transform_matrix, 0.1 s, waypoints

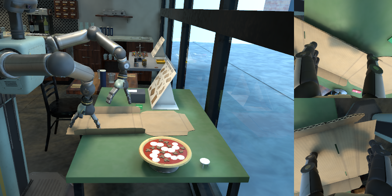R 393 -94 828, -13 14 -98, -99 6 14, 126, tips 0 -79 143, 23 74 147, 0 74 147, -23 74 147. L 572 125 888, -12 -20 -97, 90 39 -19, 126, tips 0 76 145, 23 -74 147, 0 -74 147, -23 -74 147. Base. Camera 656 -1282 1459, 6 93 -36, 100 -5 4
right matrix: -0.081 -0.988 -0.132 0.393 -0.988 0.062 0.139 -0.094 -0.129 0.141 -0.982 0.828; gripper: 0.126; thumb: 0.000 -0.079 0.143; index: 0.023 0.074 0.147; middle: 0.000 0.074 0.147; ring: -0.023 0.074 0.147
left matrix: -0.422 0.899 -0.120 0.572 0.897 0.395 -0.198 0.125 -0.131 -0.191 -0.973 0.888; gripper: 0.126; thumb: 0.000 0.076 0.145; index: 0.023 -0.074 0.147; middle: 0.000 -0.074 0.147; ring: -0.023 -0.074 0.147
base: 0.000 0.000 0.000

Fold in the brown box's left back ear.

right matrix: -0.069 -0.982 -0.174 0.390 -0.989 0.045 0.139 -0.093 -0.128 0.182 -0.975 0.823; gripper: 0.120; thumb: 0.000 -0.066 0.149; middle: 0.000 0.073 0.147; ring: -0.023 0.073 0.147
left matrix: -0.425 0.894 -0.139 0.576 0.896 0.394 -0.206 0.140 -0.130 -0.212 -0.969 0.883; middle: 0.000 -0.073 0.147
base: 0.000 0.001 0.000
